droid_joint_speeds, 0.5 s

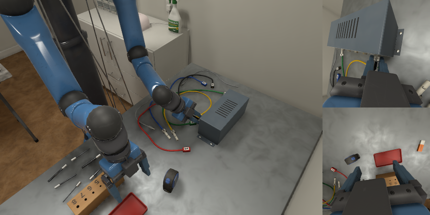R joints 11 31 94 0 -112 -6, 618 -316 989, 22 -4 -98, -7 -100 2, 94. L joints -29 16 82 -42 -85 16, 582 103 852, 48 49 -73, -4 -81 -58, 17. Torso joints 685. Base. Camera 868 -449 1553, -47 52 -71, 77 63 -5

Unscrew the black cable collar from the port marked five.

[0.00, 0.00, 0.00, 0.00, 0.00, 0.00, 0.00, 0.65, -0.22, 0.49, 1.61, 0.25, -0.26, 0.86, 0.000, 0.000, 0.000, 0.000]
